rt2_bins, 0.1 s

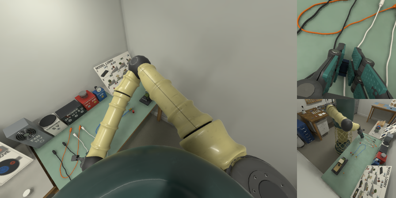R 337 310 800, 36 49 -79, 81 -59 0, 17. Base. Camera 126 -18 1488, 64 -15 -75, -23 -97 0

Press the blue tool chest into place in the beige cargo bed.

0 129 127 141 128 128 128 234 128 128 128
